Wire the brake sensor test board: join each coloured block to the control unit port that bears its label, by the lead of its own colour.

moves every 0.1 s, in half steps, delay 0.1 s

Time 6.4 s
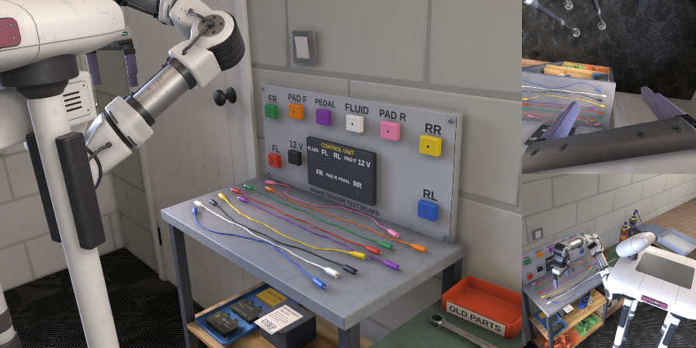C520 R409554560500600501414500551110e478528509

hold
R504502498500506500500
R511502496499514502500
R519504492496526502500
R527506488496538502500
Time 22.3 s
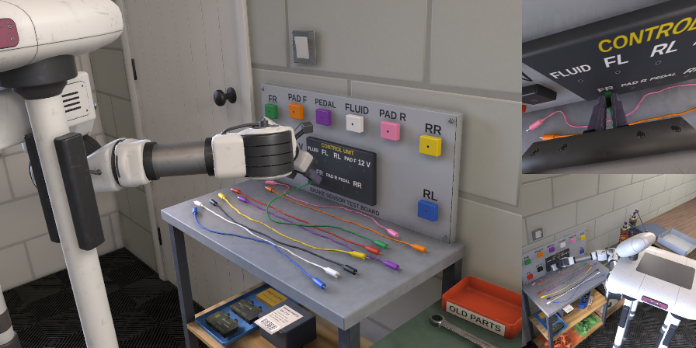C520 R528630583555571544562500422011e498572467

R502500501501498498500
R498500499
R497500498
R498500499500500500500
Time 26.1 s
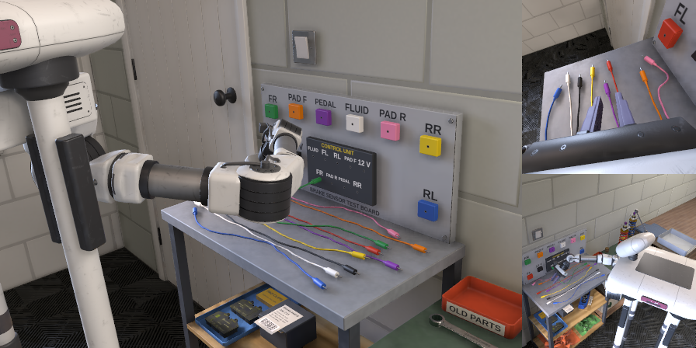C520 R484630581460571558582500557024e495586456

R491514498
hold
R500500500500500500500
hold
R499500504
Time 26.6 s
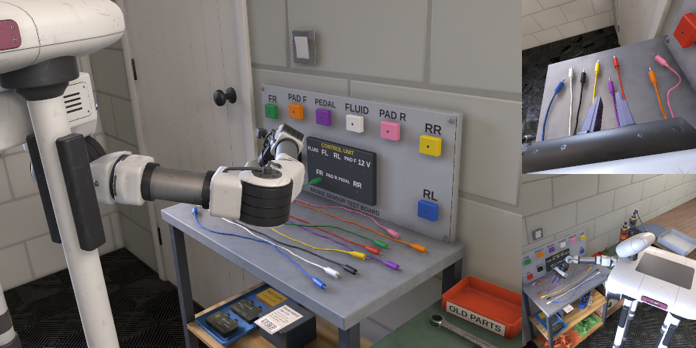C520 R483633581456571555578500562024e495589458

R493508512
R485518522500498500500
R478526531
R476528537
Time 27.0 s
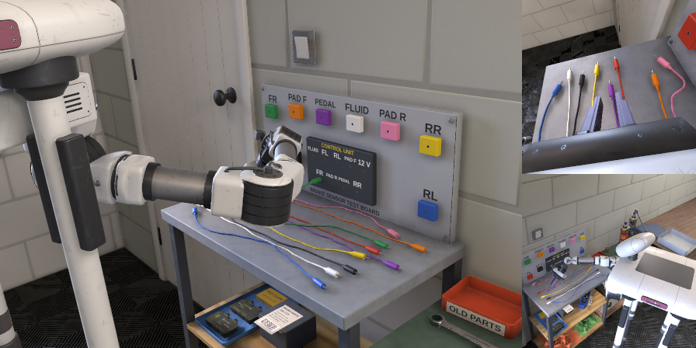C520 R481635584455571555578500563024e496590461

R478532531
R485532522
R494528511500500500500
R498524503
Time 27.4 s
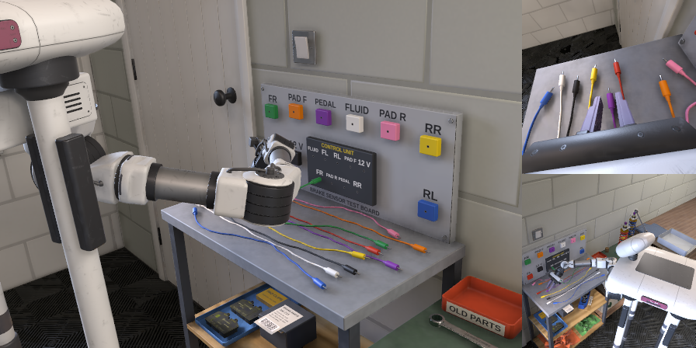C520 R477641590455571555577500563024e496593467

R498516499
hold
hold
R501500498500500500476
R502500497
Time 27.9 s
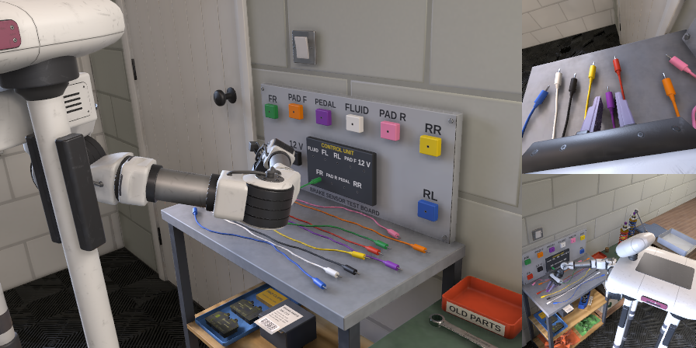C520 R477644590455571555577500563024e496595467

hold
R502500497
hold
hold
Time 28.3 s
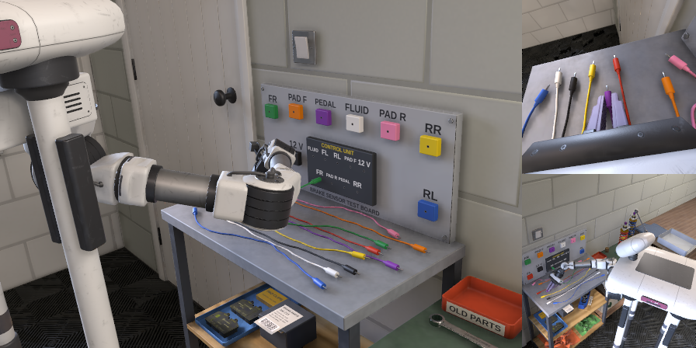C520 R477644590455570555577500563011e495595467

hold
hold
hold
R500482500
R502460501500504500500
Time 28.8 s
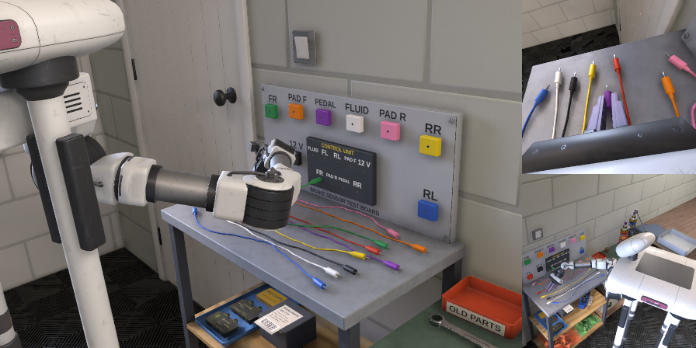C520 R477644590455571555577500563011e495595467

R506438499500516500500
R508428499500528500500
R513424500500536500500
R513426500500540500500
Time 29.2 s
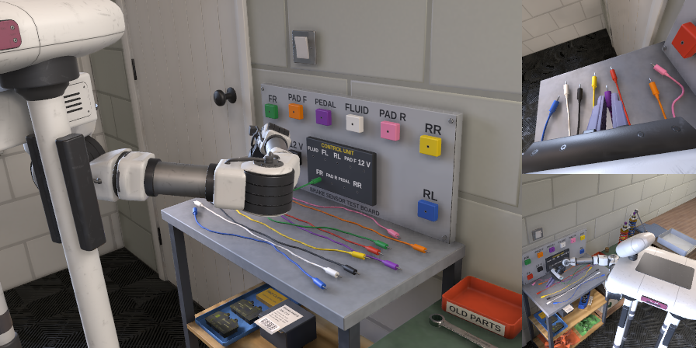C520 R478631590463571560585500552011e496587464

R517430495500542500500
R519436489500540500500
R526446480500540500500
R532458472500540500500
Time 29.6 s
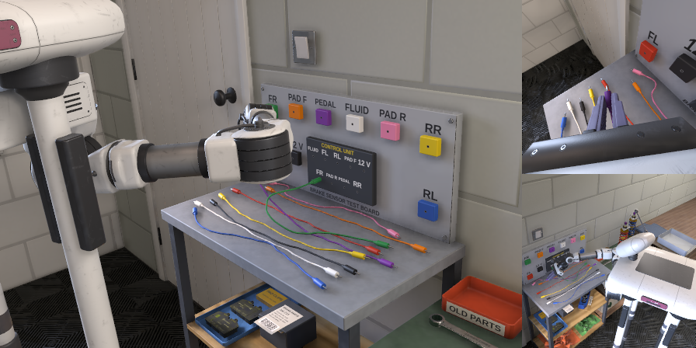C520 R482617588482571568597500525011e496569458

R540470463500542500500
R546482455500542500500
R554494446500540500500
R558504436499540502500
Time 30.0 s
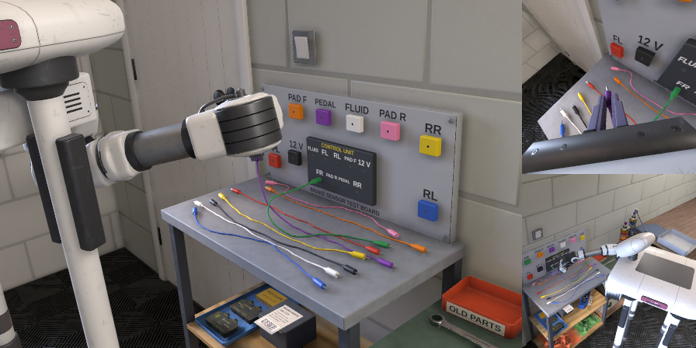C520 R489611581501571571600499499011e491555450

R561508433499542502500
R562510432500542500500
R563512430500542500500
R563514427500540500500
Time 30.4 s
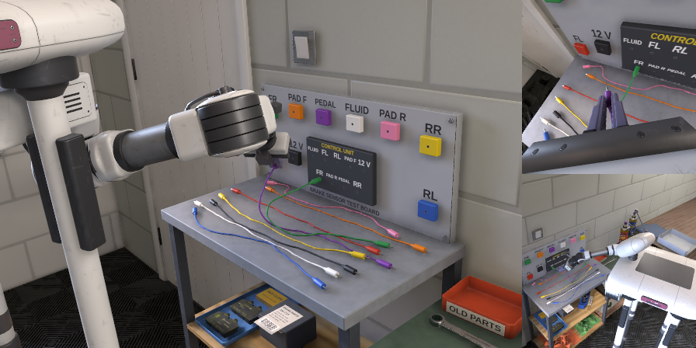C520 R502612568521571568596500470011e486551439

R564516433500540500500
R563522443500540500500
R565534463498540499500
R564548484498538499500
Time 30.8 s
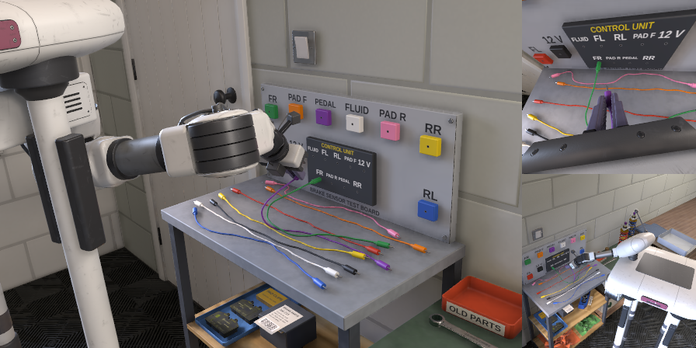C520 R517616553542570558581500441011e483556430

R555554505500530500500
R546554516500524500500e529544544
R535544520500518500500
R525532517500512500500
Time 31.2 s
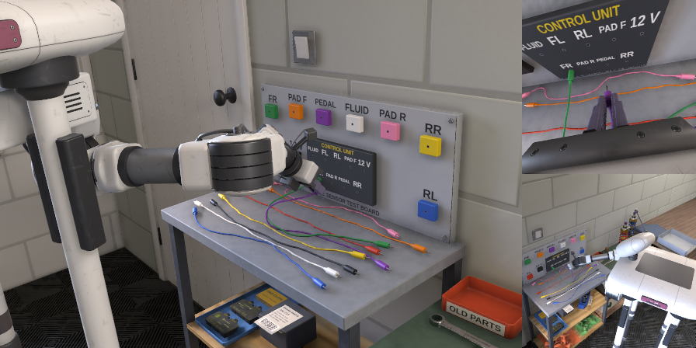C520 R528627554553571548567500426011e488566436

R514518508500506500500
hold
hold
hold
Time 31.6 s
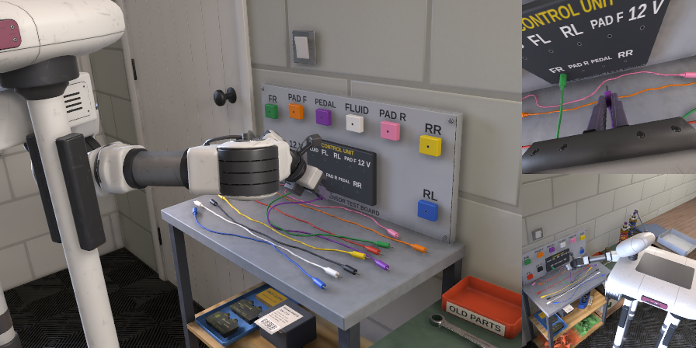C520 R530630556554571545564500423011e490570440

hold
R514498511500502500500
R527498524
R533498529
R532498528500502500500
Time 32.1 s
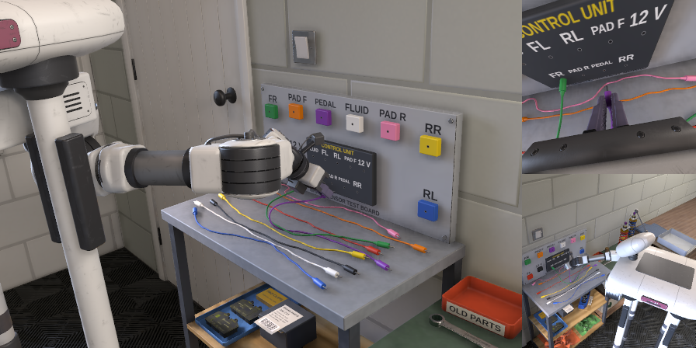C520 R532630557555571545563500423011e491570443

R527498521
R519500515
R514500511
R511500509
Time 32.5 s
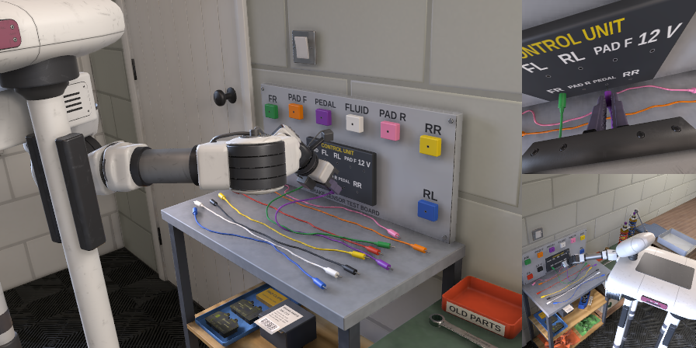C520 R539630563555571544563500422011e493570448

R508500506
Re500492503
R500500503
hold
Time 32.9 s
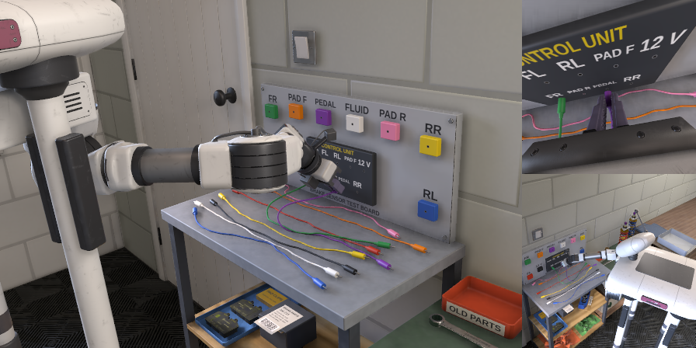C520 R540630564555571544562500422011e494570449

R500500503
R507500508
R514500511501498498500
R519500515
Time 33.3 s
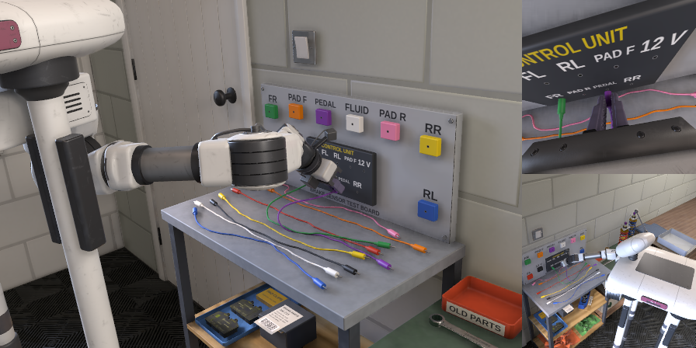C520 R541630564555571544562500422011e494570450

R519500515502500497500
hold
hold
R513500510502498497500
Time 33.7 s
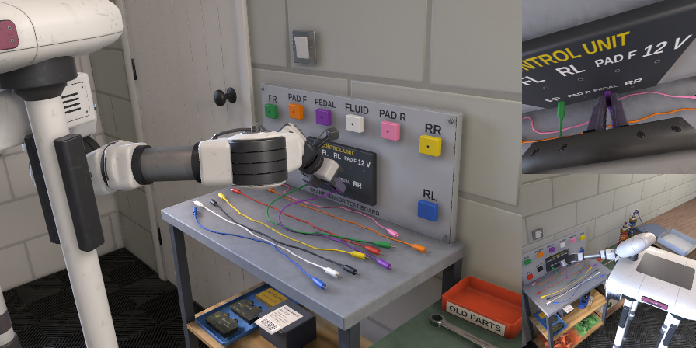C520 R542630565555571544562500422011e494570451

R508500506501498498500
R502500501
R498500499
R497500500500500500500
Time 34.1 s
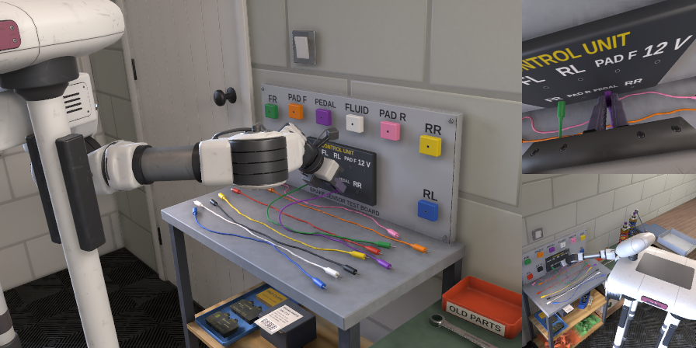C520 R542630565555571544563500422011e494570451

hold
hold
R498500499500500500513
hold
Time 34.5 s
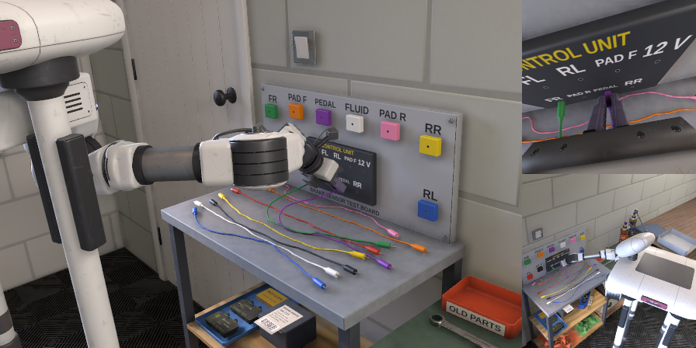C520 R542630565555571544562500422011e494570451

hold
hold
hold
R500500500
hold
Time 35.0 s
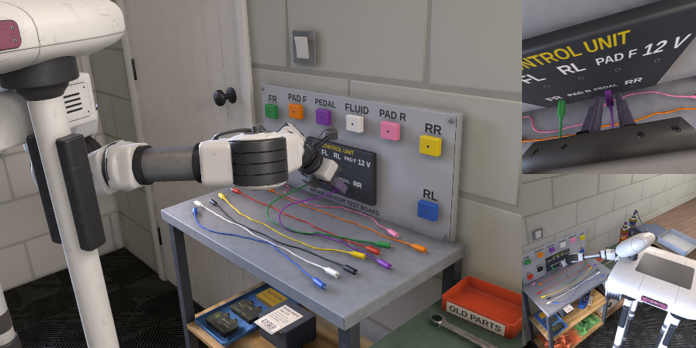C520 R541630565555571544562500422024e494570451

hold
R491484493
R480466487500498500500
R463450486500492500500
R448446492500486500500
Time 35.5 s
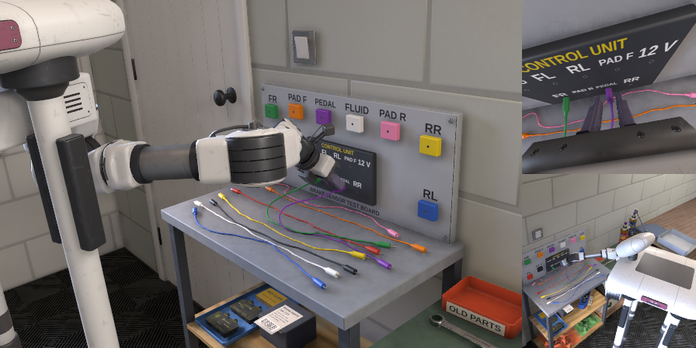C520 R538625563555571545563500423024e493568449

R433458508500476500500e487466477
R423476523502466501500e490472484
R420488533502460501500
R421494535500460500500
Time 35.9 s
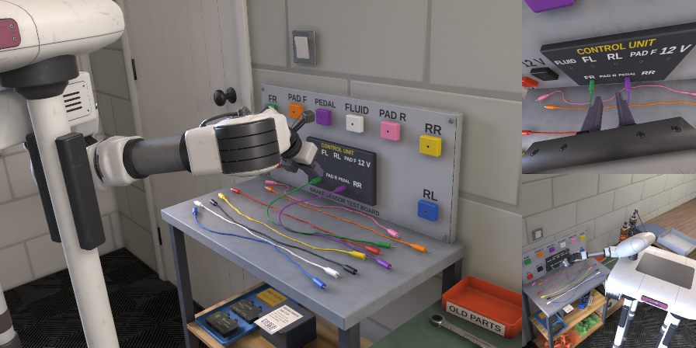C520 R524618565545571555577500436024e491561444

R423494536500460500500
R421496535500460500500
R421498535500460500500e501482511
R420502533500458500500
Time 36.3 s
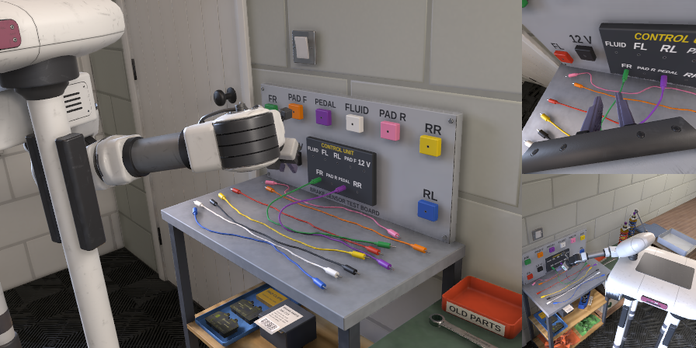C520 R507617572528571565592499461024e490559444

R420506533500458500500
R420512533502460501500
R421518532500460503500
R419524531499460502500
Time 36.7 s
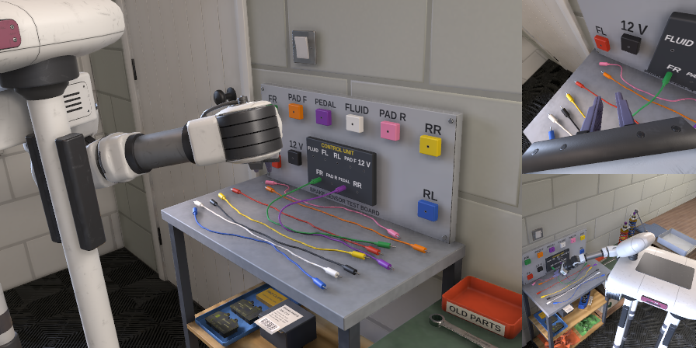C520 R491619579508570570599500489024e492557448

R421532529500460500500
R421538529500460500500
R425544527500462500500e515532545
R432544525500466500500e514534544
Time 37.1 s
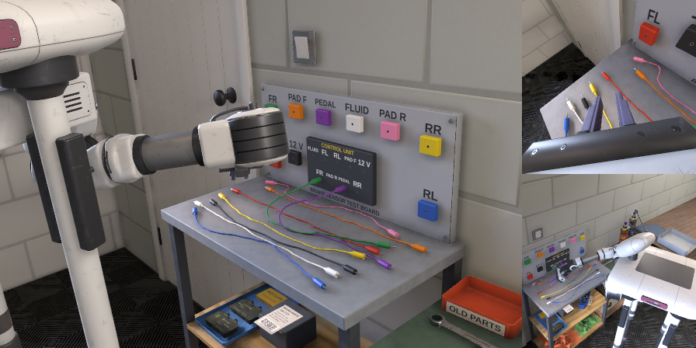C520 R474626585487571569598500518024e495562456

R451538517500474500500e509530533
R468526511500484500500e506526518
R483514505500492500500e503516512
Re502506501
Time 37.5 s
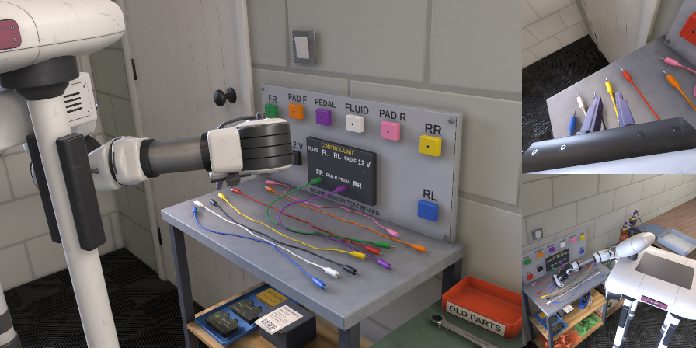C520 R465633588476571566594500534024e497568463

hold
hold
R497504508500494500500
R495508516500486500500
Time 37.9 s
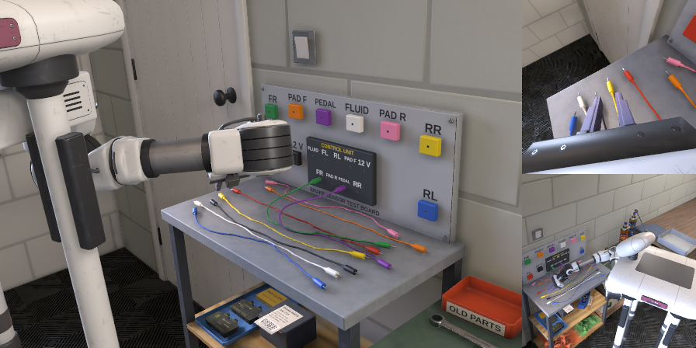C520 R464633588476571566594500535024e497568463

R490516525500478500500
R488520531500472500500
R484522536500468500500
R485522534502468501500
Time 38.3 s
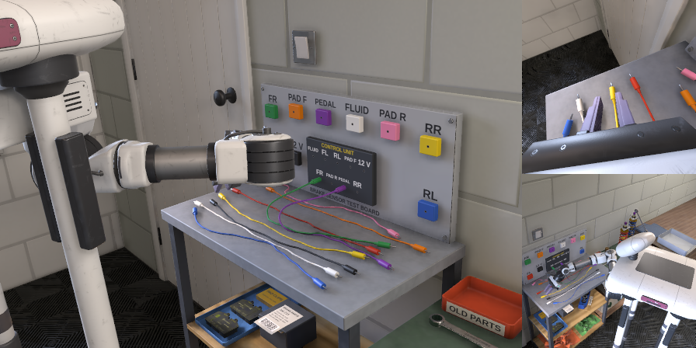C520 R462636594465571561587500550024e498576469

R487526526502474501500
R492530517500484500500
R495526509
R499522502500498500500
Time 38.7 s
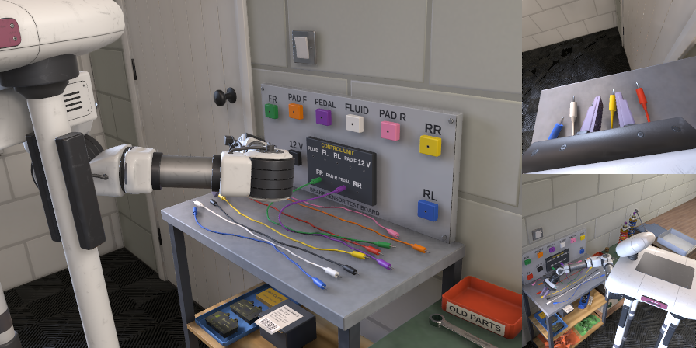C520 R460642599455571555577500563024e497586477

R500514500
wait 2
R502504497498500499476
R505502494
hold
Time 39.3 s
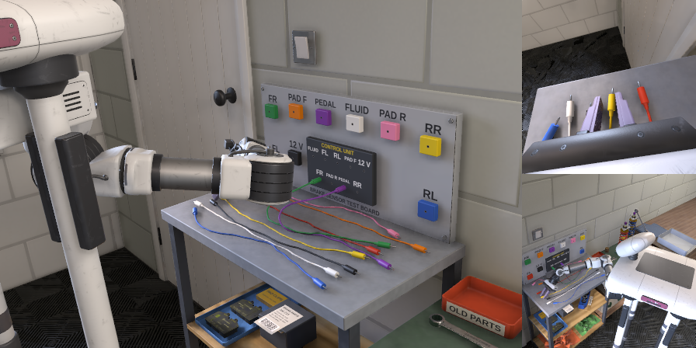C520 R460644599455570555577500564024e497588478

hold
hold
hold
hold
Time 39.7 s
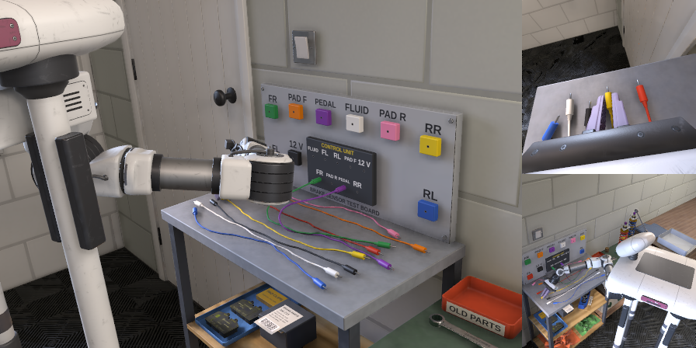C520 R460644599455571555577500564011e497588477

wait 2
R501484498499502502500
R501462498500506500500
R506440499500516500500
R511428499500528500500
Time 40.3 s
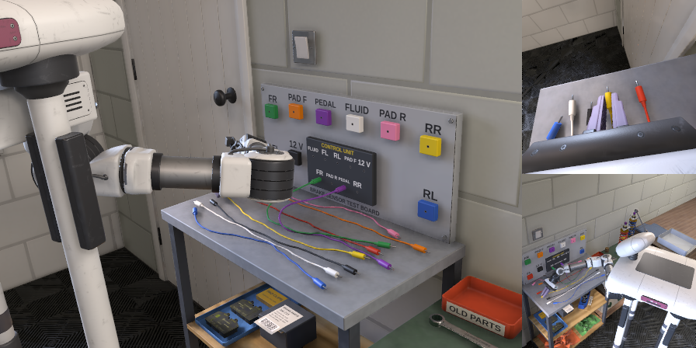C520 R460642598455571555578500563011e498585476

R517424498500536500500
R517426495500538500500
R519430492500540500500
R523436487500540500500
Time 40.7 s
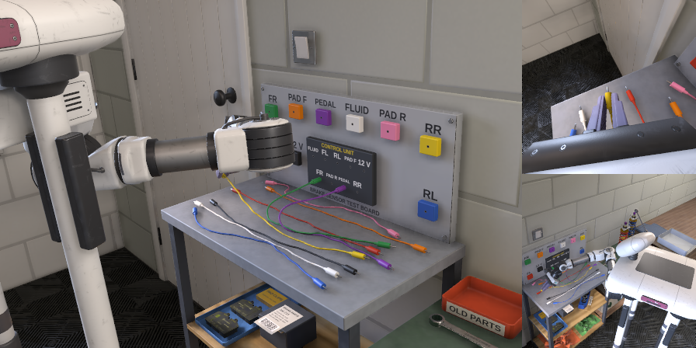C520 R463625598470571564591500542011e498568472

R534444476500540500500
R545454466500540500500e480442458
R557468454500540500500e485478442
R567480441500540500500e484488431
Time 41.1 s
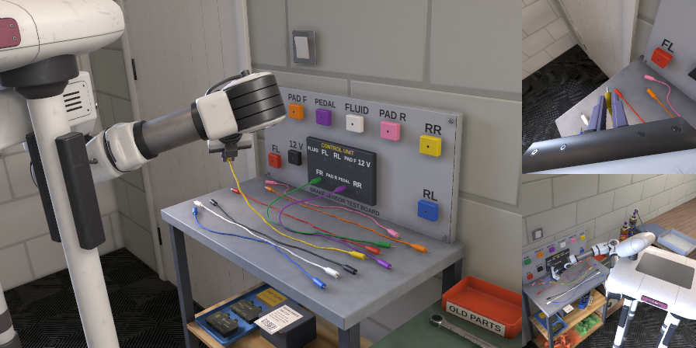C520 R470613593490571570599499515011e494549466

R577492429502540501500
R583502421500538500500
R586510418499536502500
R586510418499534502500
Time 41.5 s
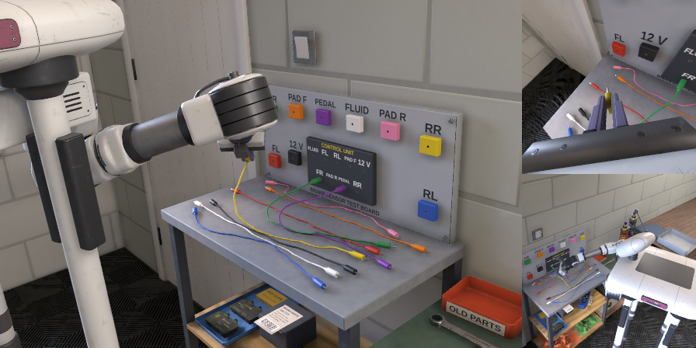C520 R486611579510570570599500487011e490548450

R586510418500534500500e471504434
R586510418500536500500e470502438
R586510415498536499500e471506444
R584512416498536499500e473510448
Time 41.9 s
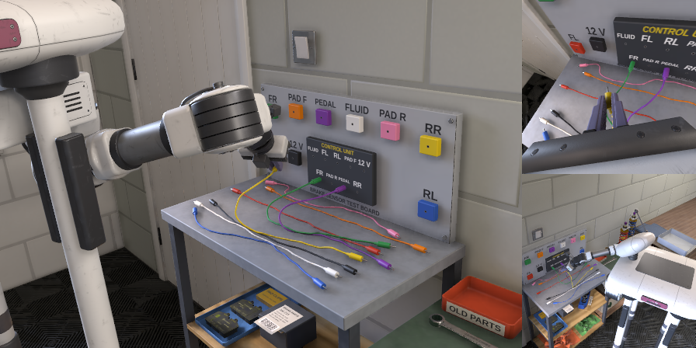C520 R504613562526571566593500462011e484549435

R585514422500536500500e478516457
R585522432500536500500e487520472
R579534455500534500500e505536491
R571546482498532499500
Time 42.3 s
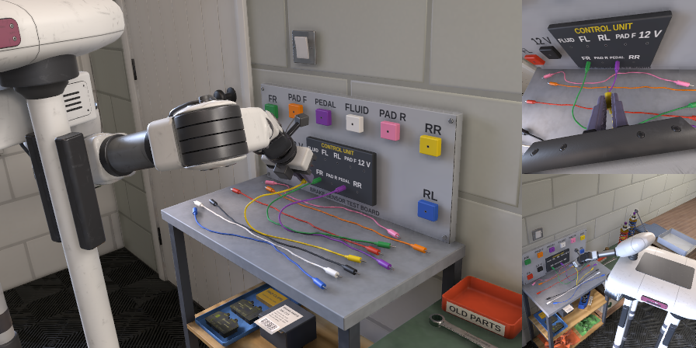C520 R520615547541571558582500442011e479552426

R559552506500526500500
R546552519500522500500
R534544522498518499500
R523532516498512499500
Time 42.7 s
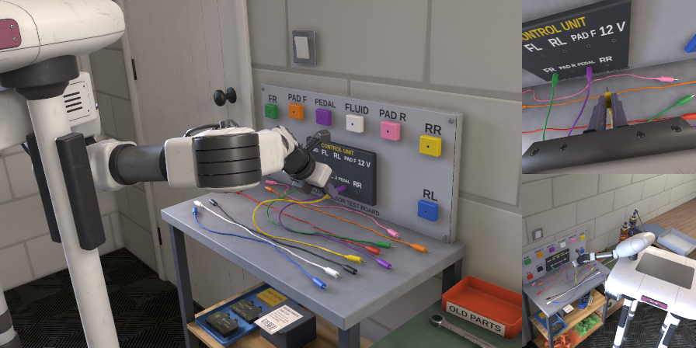C520 R535626545552571547567501425011e485563431

R513516510500506500500
hold
hold
hold
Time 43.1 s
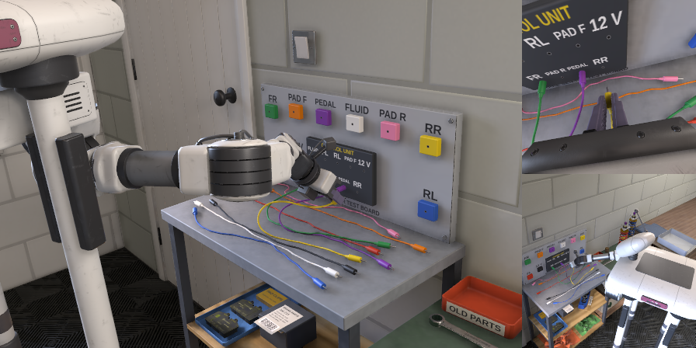C520 R538631547555571544562500422011e488568435

hold
R514500511
R528498522e513496528
R535498530e515494532
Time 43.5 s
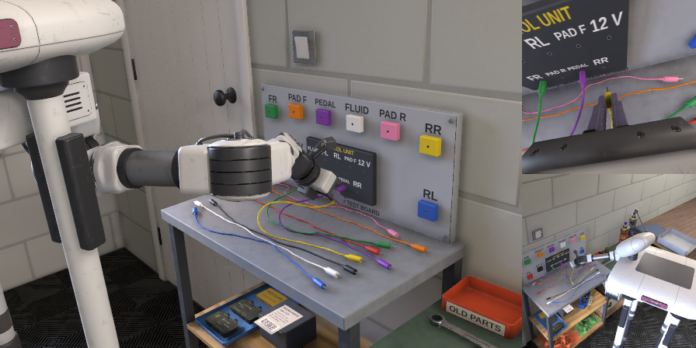C520 R538631548555571544562500422011e488568436

R533498529e515496535
R527500521
R519500515
R514500511
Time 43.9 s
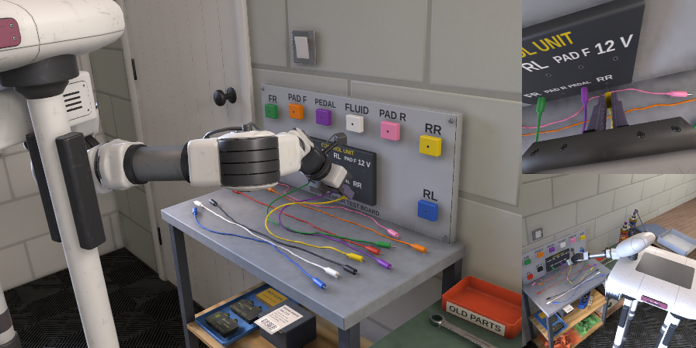C520 R546630554555571544562500422011e491567442

R513498510
hold
hold
hold
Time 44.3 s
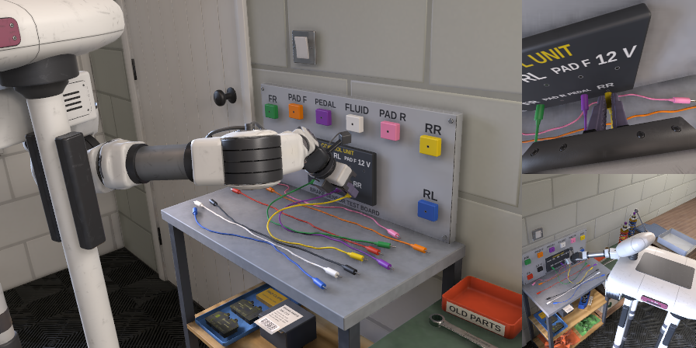C520 R548630556555571544562500422011e492567444

R508500506
R516500512501500498500
R519500515502500497500
R519500515
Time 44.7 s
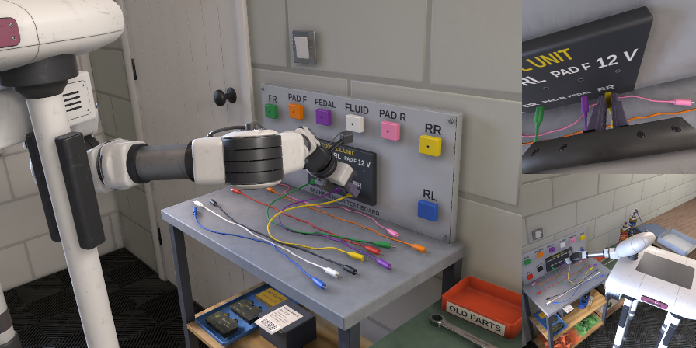C520 R549630557555571544562500422011e492567446

R520500516
hold
hold
R514500511
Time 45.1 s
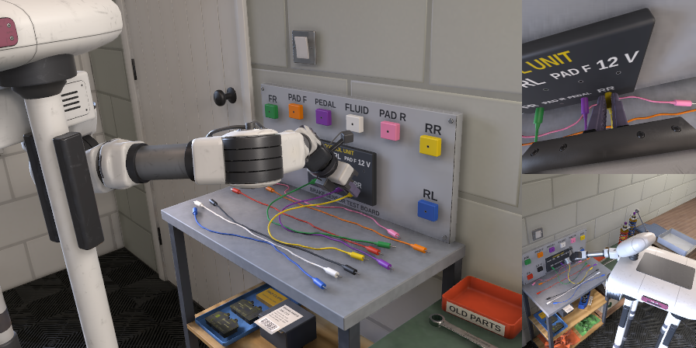C520 R549630557555571543562500422011e492567446

R508500506502500497500
R503500502
R498500499501500498500
R497500498
